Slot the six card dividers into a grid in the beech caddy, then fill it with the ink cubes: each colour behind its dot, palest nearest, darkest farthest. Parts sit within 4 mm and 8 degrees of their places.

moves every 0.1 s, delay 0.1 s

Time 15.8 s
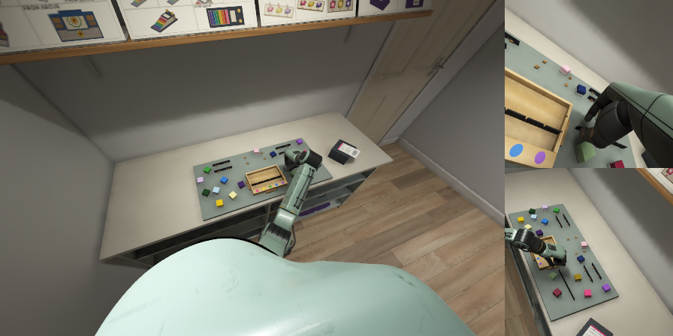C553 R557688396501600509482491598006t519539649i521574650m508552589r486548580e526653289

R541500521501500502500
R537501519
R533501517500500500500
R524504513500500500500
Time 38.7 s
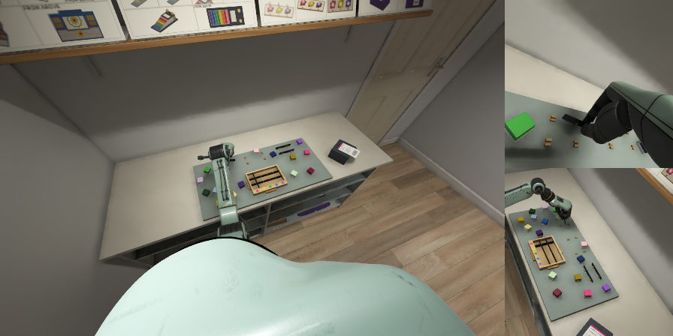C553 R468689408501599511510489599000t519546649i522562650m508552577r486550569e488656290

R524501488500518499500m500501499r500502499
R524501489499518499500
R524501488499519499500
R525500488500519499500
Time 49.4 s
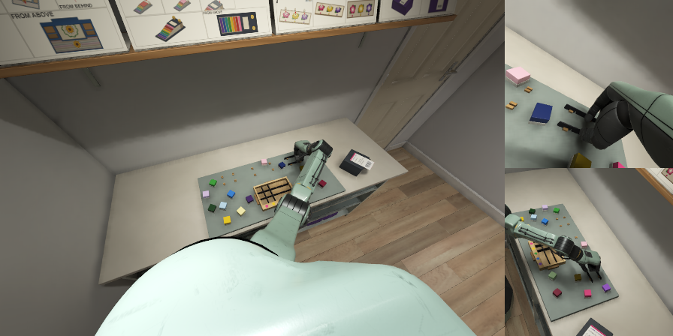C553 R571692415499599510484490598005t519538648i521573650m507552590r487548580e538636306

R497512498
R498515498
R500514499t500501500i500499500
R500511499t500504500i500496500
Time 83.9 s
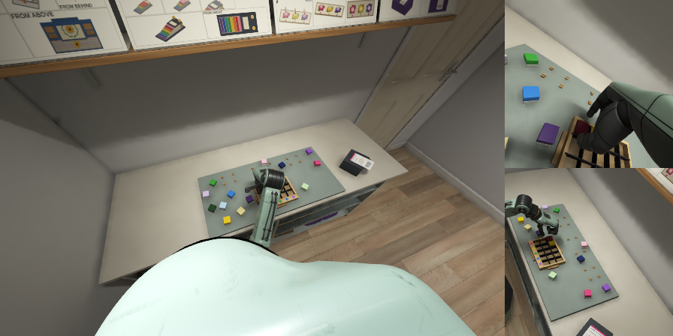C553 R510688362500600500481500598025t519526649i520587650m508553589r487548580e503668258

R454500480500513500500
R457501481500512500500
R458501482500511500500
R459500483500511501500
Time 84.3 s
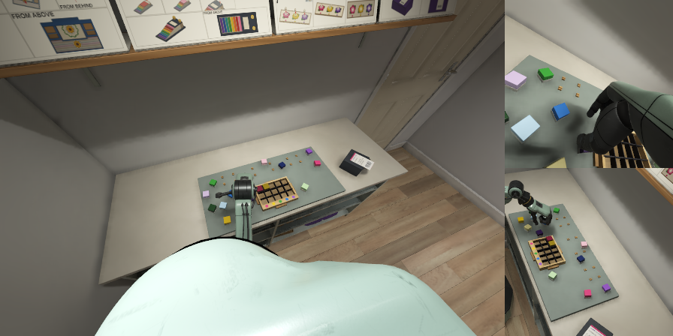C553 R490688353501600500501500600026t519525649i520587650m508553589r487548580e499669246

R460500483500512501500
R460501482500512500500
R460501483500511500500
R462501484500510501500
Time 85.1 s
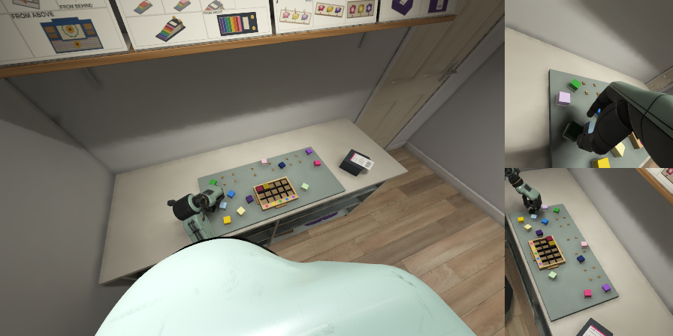C553 R457689339501600501534499594026t519525649i520587650m508553589r487548580e496669246

hold
R500501500500500500500
hold
hold
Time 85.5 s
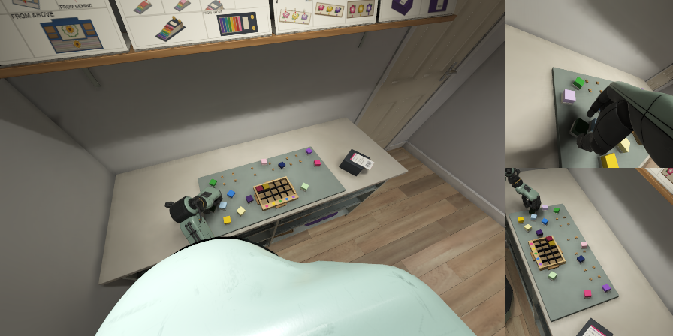C553 R455692338501600500535499594026t519525649i520587650m508553589r487548580e496669245

R501506501
R501512501499499501500t500503500i500499500
R500513500t500506500i500495500
R500510500500500500500
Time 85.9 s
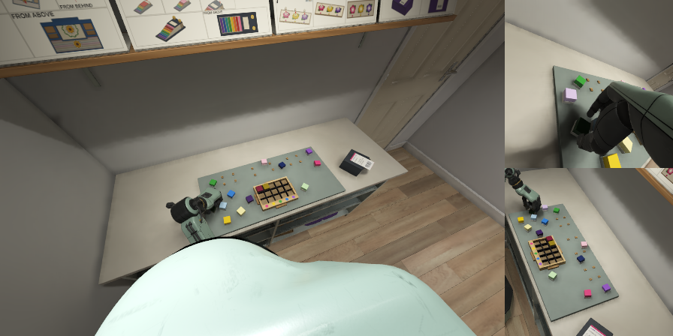C553 R455694338501600500534500594025t519526649i520587650m508553589r487548580e497669245

R500505500t500505500i500495500
Rt500505500i500495500
Rt500505500i501495500
Rt500501500i500499500
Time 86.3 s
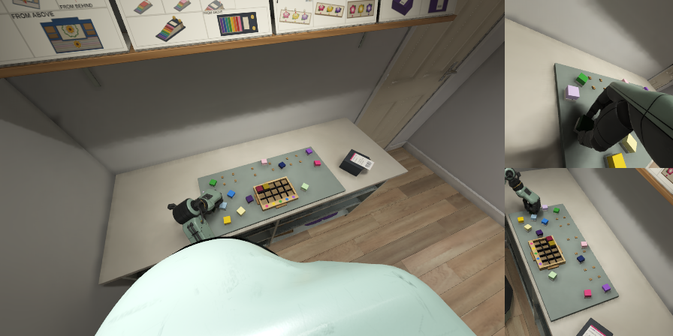C553 R455697338501600500535500594016t519533649i520581650m508553589r487548580e497669244

R500497500t501505499i501495499m499500499r500500499
R500492500t501510497i501490497m500499496r500500496
R500485500t501513496i502487496
R501479500i502488497m500500496r500500496
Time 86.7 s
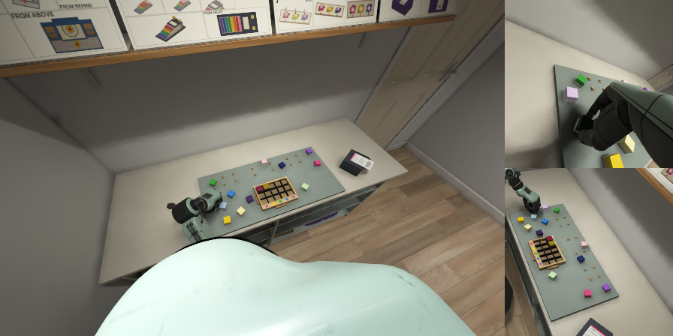C553 R455694338501600500534500594014t520534649i520580650m508553587r487548577e497669244

R507476503500498500500t501513497i502488498m500500496r500500497
R515477507500496500500i501488497m500500496r500500497
R527486512500493500500m500500496r500501497
R538495517500490500500m500500496r500501497
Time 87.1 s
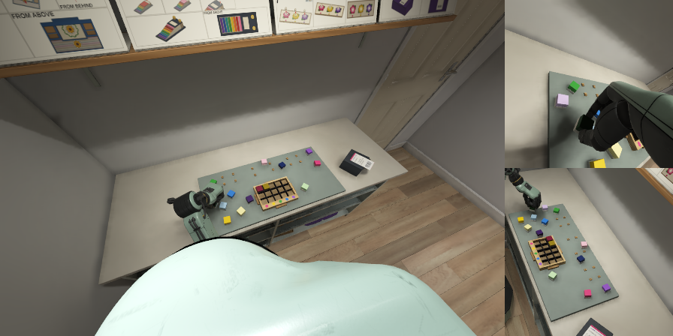C553 R460685340500600500530500595013t520534649i520580650m508552582r487548573e496669247

R543500518500489500500
R543500518501490499500i502488497m500500497r500501497
R542500518501490499500
R542501518500489500500m500501498r500501497
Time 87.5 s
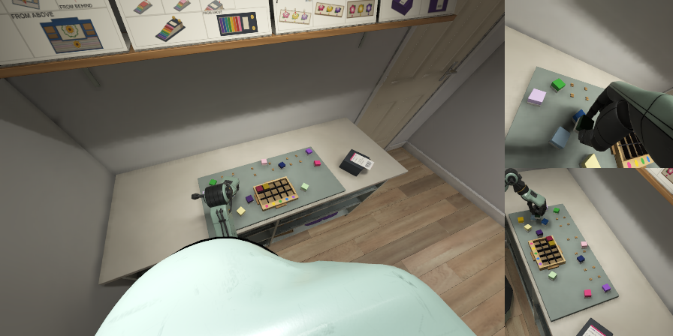C553 R478684348501600500514500599013t520534649i520580650m508553578r487550570e498669245

R543501519500489500500
R544500519501489499500
R545500519501489499500
R546500520501489499500
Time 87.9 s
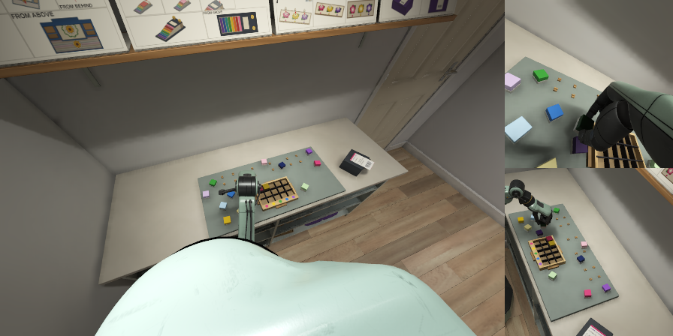C553 R498685356500600500496500600014t520534649i521580650m508553577r487551567e499669250

R548500521500488499500
R549500521500487500500
R547500520500488500500
R542501518501490499500
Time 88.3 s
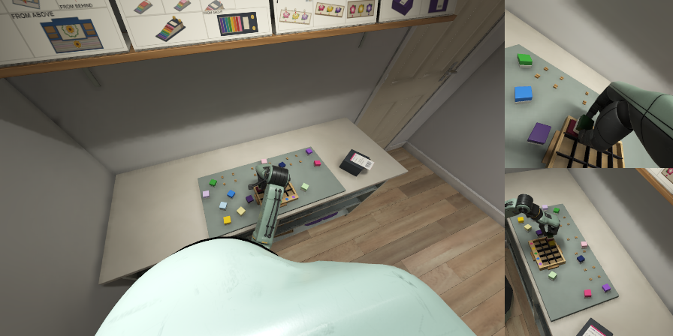C553 R519685366500600500477500597014t520534649i521580650m508553577r487551567e505667263

R534503514501492499500
R520507509500495499500
R508510504
R502506501
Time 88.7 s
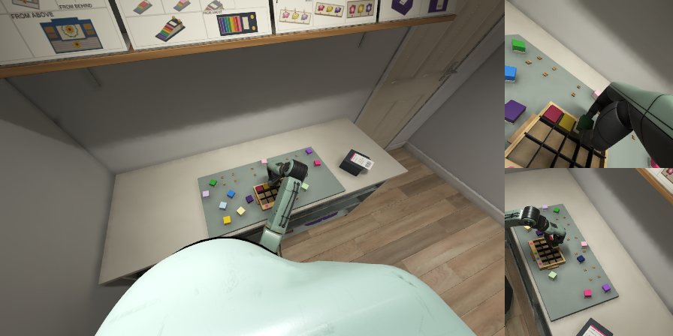C553 R532687371501600500467500594014t520534649i521580650m508553577r487551567e513663272

hold
hold
hold
R500501500
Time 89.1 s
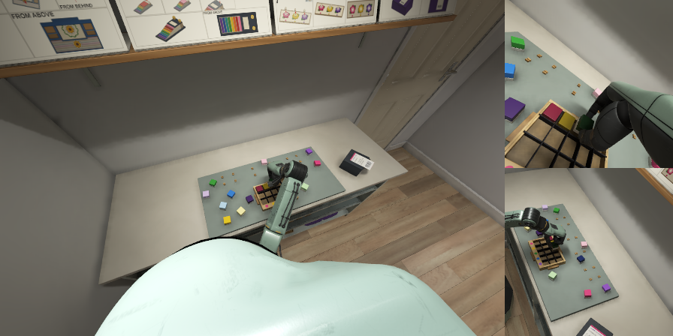C553 R532688371501600500467500595014t520534649i521580650m508553577r487551567e513664272

R500503499500501501500
R500504499
R500504499
R500505500
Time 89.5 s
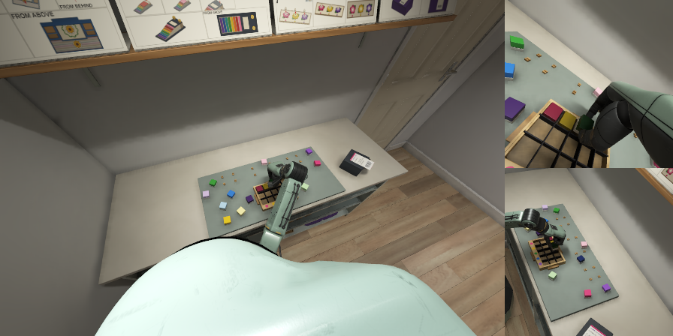C553 R532689371500600500468500595014t520534649i521580650m508553577r487551567e513664271

R500505500
R500505500
R500505500
R500505500
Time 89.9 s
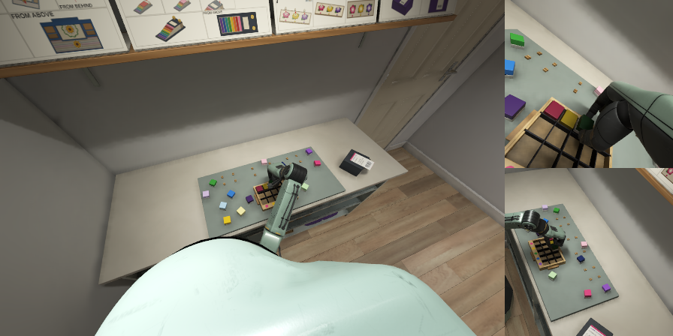C553 R532692371500600500468500595014t520534649i521580650m508553577r487551567e512664271

R500505499
R499505499t501509498i501492498m500500499r500501500
R499505500t500502500i500498500m500500499r500501500
R500504500t500499500i500501500m500500501r500499500
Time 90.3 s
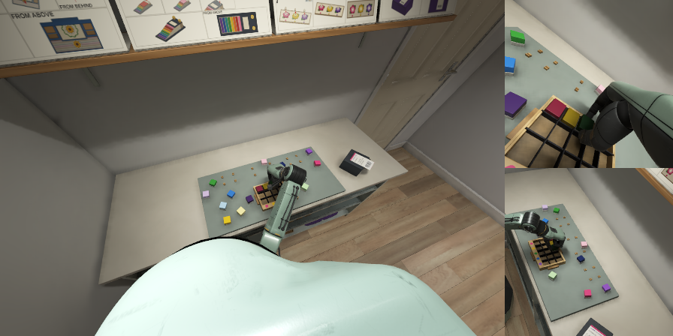C553 R532694371500600500468500595014t520534649i520580650m508554576r487551567e512664270

Rm500500501r500499500
Rt500499500i500501500
Ri500501500
Rt500497500i499504500
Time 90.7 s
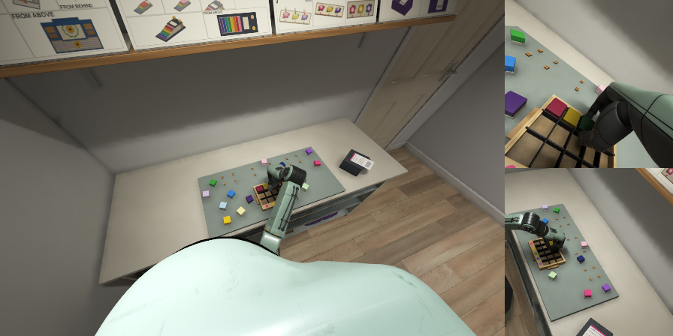C553 R532695371500600501468500595017t519531649i520581650m508553577r487550567e512664270

Rt500494499i499507500m500499505r500499504
R500498501i499508500m500499508r500499506
R500490502t500497500i499503500m500499509r500497508
R502484505i500499500m500500507r500499507
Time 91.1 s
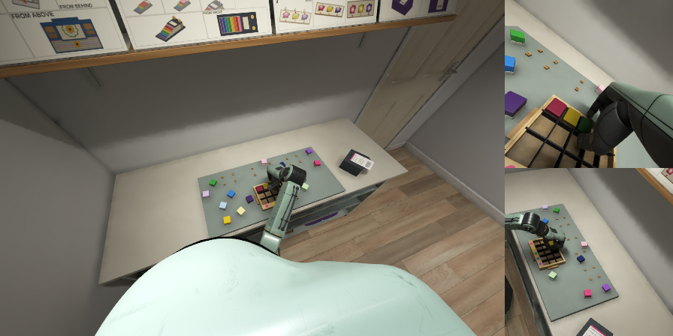C553 R532694371500600500468500595025t519526648i519588650m508552583r487549572e512664270

R507485513500497500500t500501500m500500503r500500506
R512489524500494500500t500499500i500499500m500500503
R518494536500492500500
R521498542500491500500i500501500r500500501
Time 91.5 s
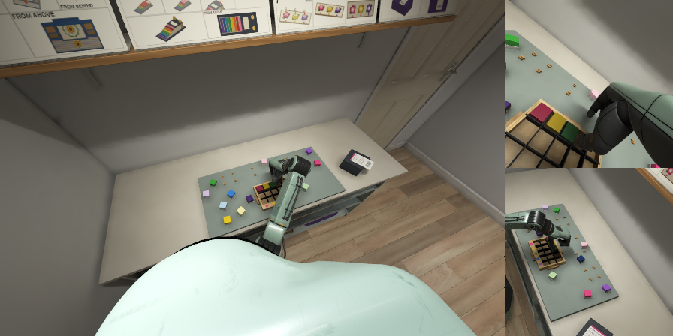C553 R536688379500600500463500593025t519526648i519587650m508552588r487549579e516661278

R520499541500491500500
R519499539501491500500
R517500535501492499500
R516501532501493499500
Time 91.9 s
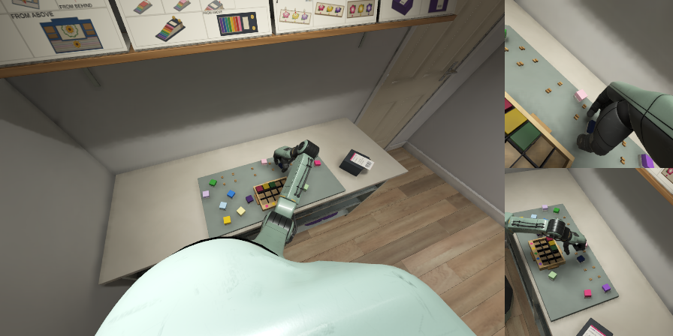C553 R545688397500600500450500586026t519525649i520588650m508552589r487548580e526649296

R512503526501494499500
R508508515
R503509506501499500500
R501505501
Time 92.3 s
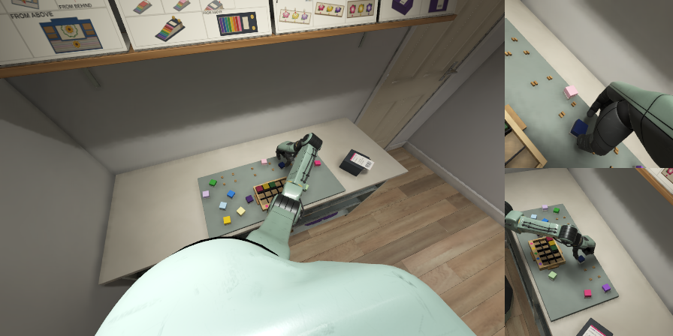C553 R549691406501600500444501583026t519525649i520588650m508552589r487548580e531638307

hold
hold
hold
R499505500
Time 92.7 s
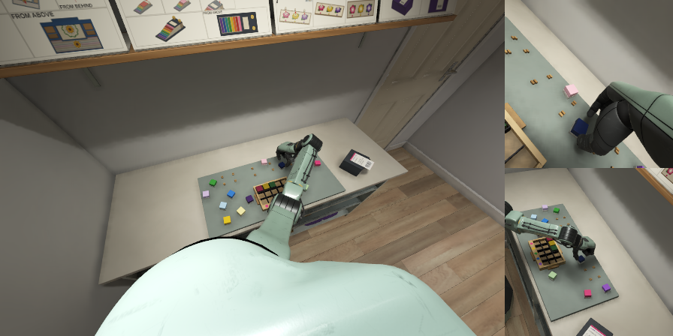C553 R549691407501600500444500583026t519525649i520588650m508552589r487548580e532638307

R499510501
R499511500500501500500
R500509500t501502500i500499500
R500508500t500505500i500496500
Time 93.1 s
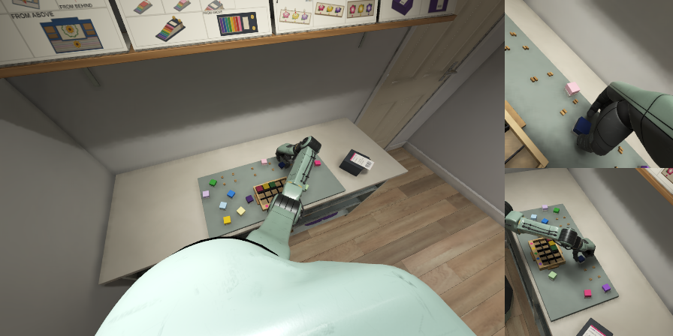C553 R549695407501600500444500583026t519525649i520588650m508552589r487548580e532638307

R500506500
R500503500t500504500i500496500
Rt500504500i500495500
hold
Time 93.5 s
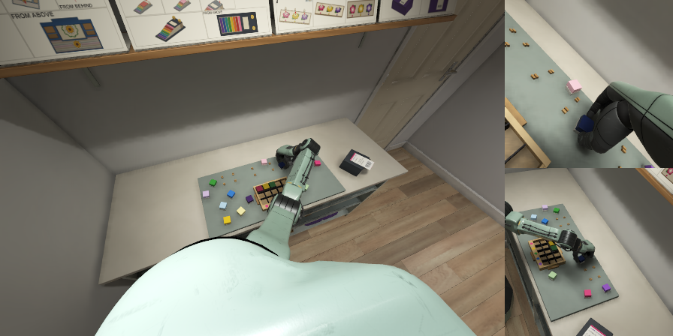C553 R549697407501600501444500583019t519530649i520584650m508552589r487548580e532638307

R500499500t500504500i501495500
R500496500t500499500i500499500
R500492500t501504499i501495499m500500499r500500499
R500486500t501509498i501491498m500500497r500500496
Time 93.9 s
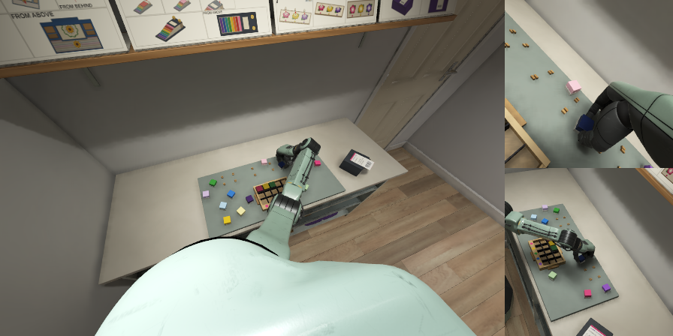C553 R549696407501600500444500583016t519531649i520581650m508552589r487548580e532638307

R499480499t501513497i501488497m500500496
R498476495500501500500m500500496r500500496
R497476488500502500500t501513497i502488497m500500496r500500497
R494484478500505500500t501512497m500500496r500500497
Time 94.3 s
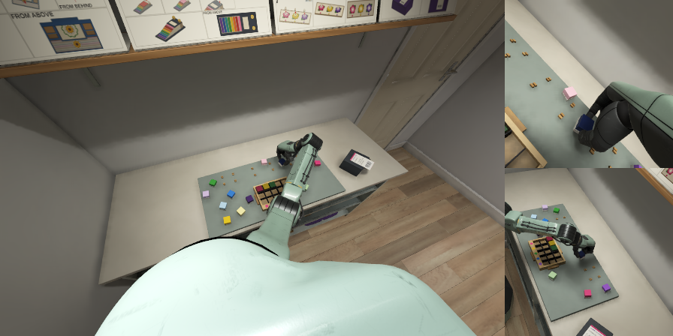C553 R549687405501600501445500584014t520533648i520579650m508552585r487549575e531639306

R492494469500507500500m500500496r500500497
R490500462499509500500m500500496r500501497
R489501458499510501500
R489503457499509501500m500500496r500501497
